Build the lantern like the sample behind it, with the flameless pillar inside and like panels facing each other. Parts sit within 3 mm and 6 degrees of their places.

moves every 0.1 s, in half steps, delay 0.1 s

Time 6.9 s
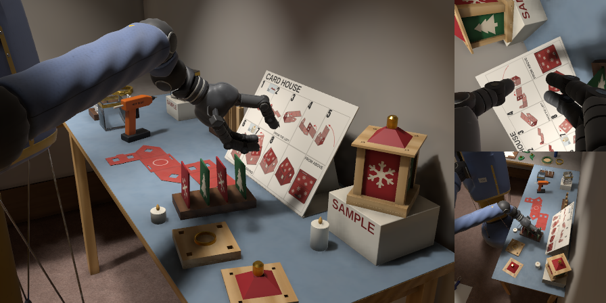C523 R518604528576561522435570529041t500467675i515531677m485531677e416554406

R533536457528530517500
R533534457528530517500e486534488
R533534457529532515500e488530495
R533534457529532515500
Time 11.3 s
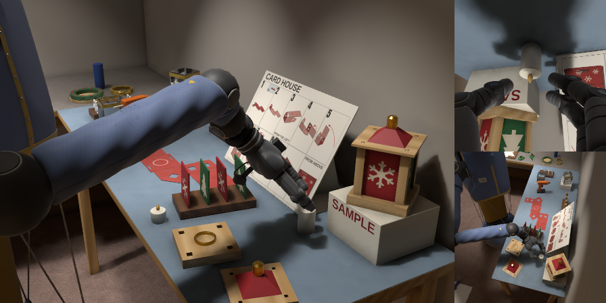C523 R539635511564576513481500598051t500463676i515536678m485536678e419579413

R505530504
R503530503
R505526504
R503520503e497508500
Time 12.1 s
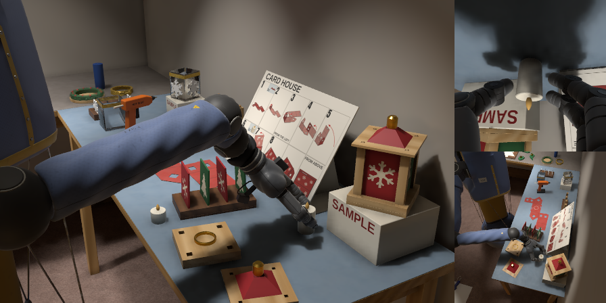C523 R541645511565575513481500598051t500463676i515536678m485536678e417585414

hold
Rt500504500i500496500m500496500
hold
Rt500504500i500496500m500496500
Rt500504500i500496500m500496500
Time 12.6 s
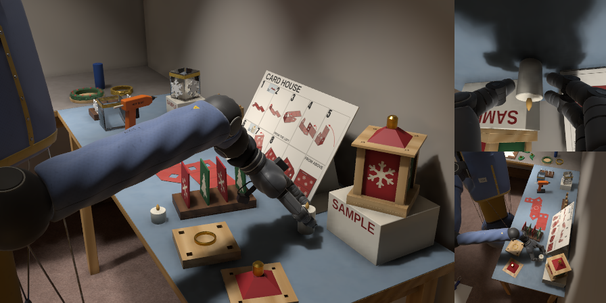C523 R541645511565575513481500598045t500466676i515533678m485533678e417585414

Rt500504500i500496500m500496500
Rt500504500i500496500m500496500
Rt500504500i500496500m500496500
Rt500504500i500496500m500496500
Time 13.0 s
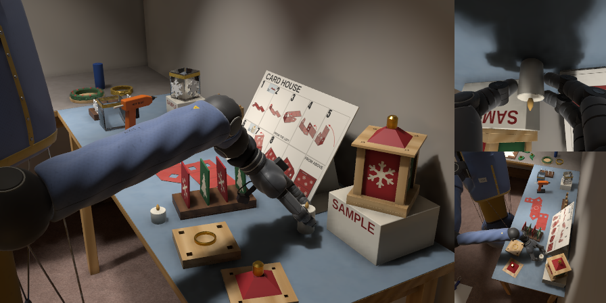C523 R541645511565575513481500598035t500471677i515528678m485528678e417585414

Rt500499500i500500501m500501500
Rt500503499i500498499m500498499
Rt500507498i500496499m500496499
Rt500510497i500493498m500493498
hold
R500492503i500493498m500493498
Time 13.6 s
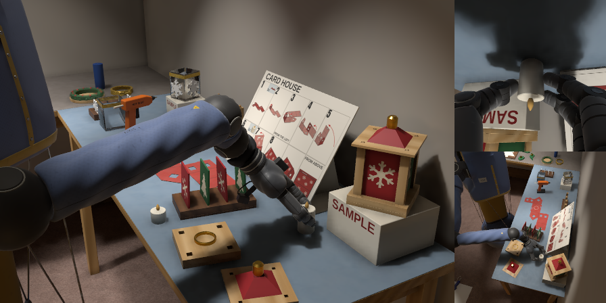C523 R541645511565575513481500598034t500472676i515528678m485528678e417585414

R499486502
R493476496t500509498
R481468489500498500500m500493499
R462464480500496500500
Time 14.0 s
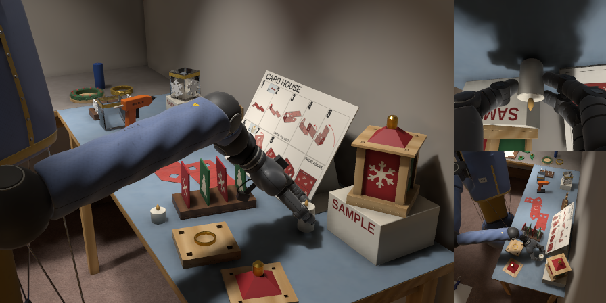C523 R540642511565575513481500598033t500472676i515527678m485528677e416583412

R441466470500494500500
R420474464500494500500
R407484464500492500500
R398490464499492502500
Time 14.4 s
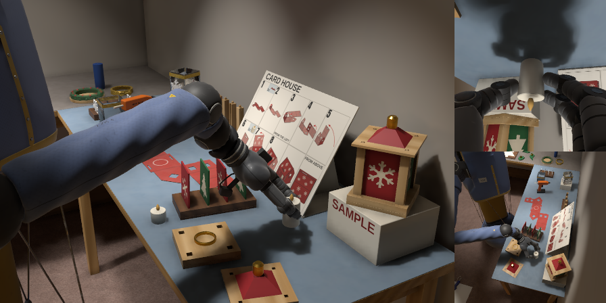C523 R529637505565574515477500597033t500472676i515527678m485528678e409581404

R394492466499492502500e421494439
R390490470500490503500e415494439
R391490473502490501500e410492439
R397492478502490501500
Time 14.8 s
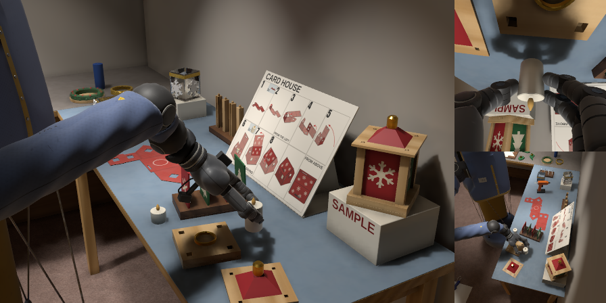C523 R506635497564575519471500596033t500472676i515527678m485528678e392580391

R404494485500492500500
R423500494499494502500
R446506501500494503500
R469510505
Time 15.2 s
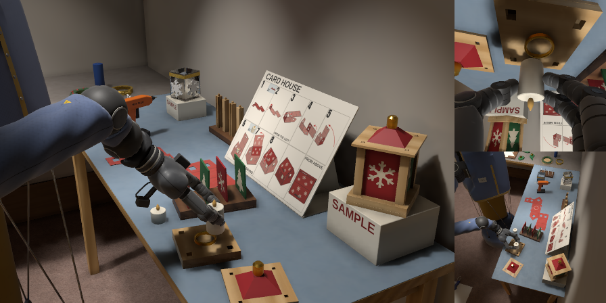C523 R485634493563574523466500594033t500472676i515527678m485528678e375580381

R486508504
R495504503
hold
hold
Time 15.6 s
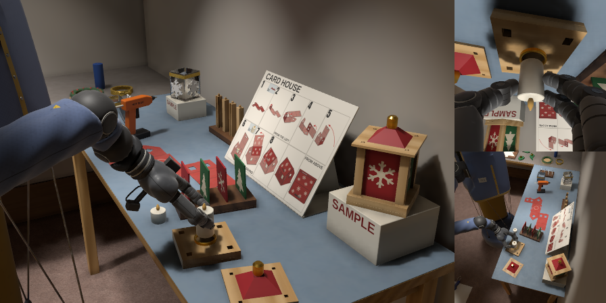C523 R483636494562575524465500594033t500472676i515527678m485528678e374581381

R499498502
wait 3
R499500504498500499500
R499502504497500497500
R499506504
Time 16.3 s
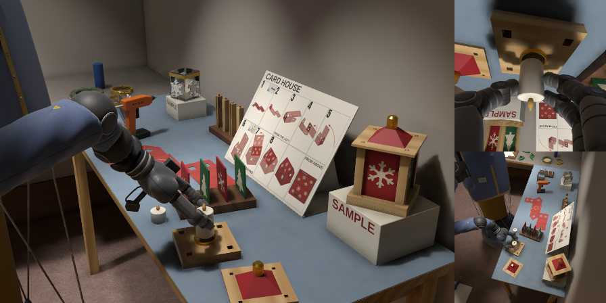C523 R482636493562575524465500593033t500472676i515527678m485528678e374581381

R499506504498500499500
R499506504498500499500
R500506503
R500506503
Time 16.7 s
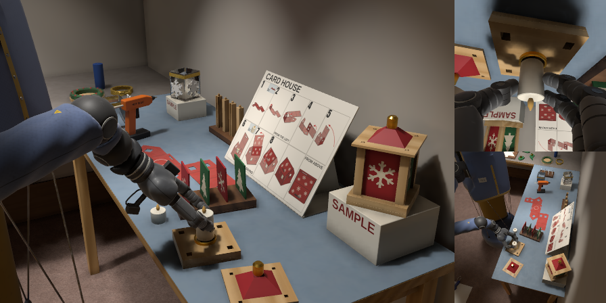C523 R482638494563574523464502593033t500472676i515527678m485528678e374583381

R500504503
R497502503
R497500503
hold
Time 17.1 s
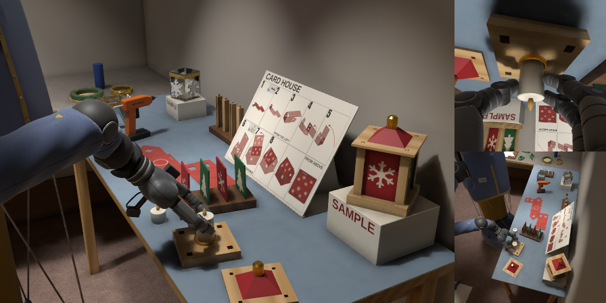C523 R482640494563574523465502593033t500472676i515527678m485528678e373583381

R500498503
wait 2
Rt500504499i500497499m500496499
Rt500501500i500499500m500499500
Rt500499500i500502500m500502500
Rt500497500i500503500m500503500
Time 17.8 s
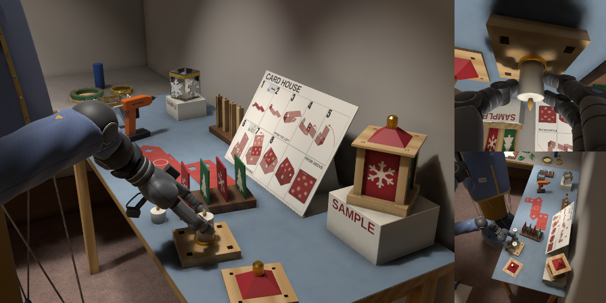C523 R483640494563574523465502593034t500471677i515528678m485528678e373584381

Rt500496500i500504500m500504500
Rt500492500i500508500m500507500
Ri500506500
hold
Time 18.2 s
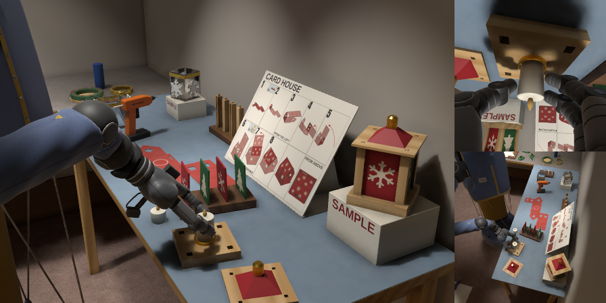C523 R483640494563574523465502593043t500467677i515532678m485532678e373584381

hold
hold
R499496502
R499490502
R496482502
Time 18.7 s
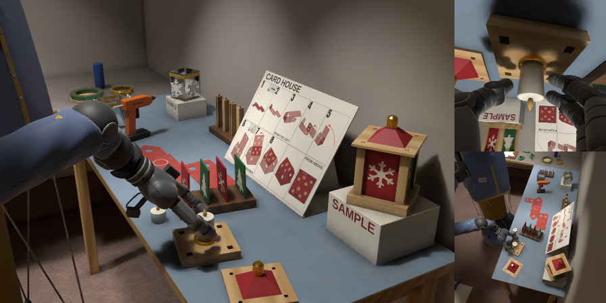C523 R483640494563574523465502593051t500462677i515536678m485536678e373584381

R494472500
R493458505
R495448512500500497500
R500442524501498496500e513470498
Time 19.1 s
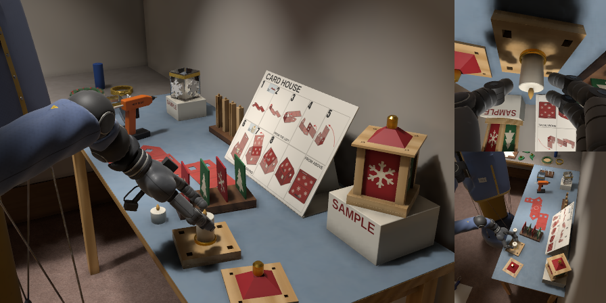C523 R481633494563574523464502593051t500462677i515536678m485536678e375579381

R506440542504496493500e520476504
R513442564505494488500e532492515
R520448581508494485500e538508520
R521454582508492485500
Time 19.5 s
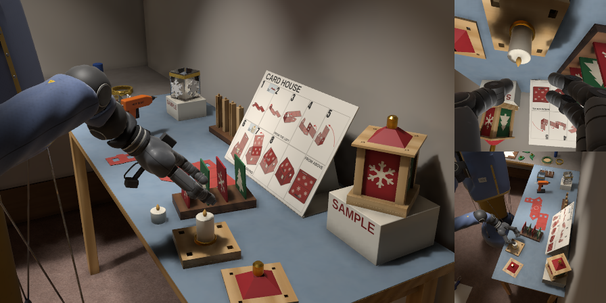C523 R483622502567570526462501593051t500462677i515536678m485536678e380575383

R518460577508492485500
R513468562505494488500
R507478543504498490500
R505486525502498494500
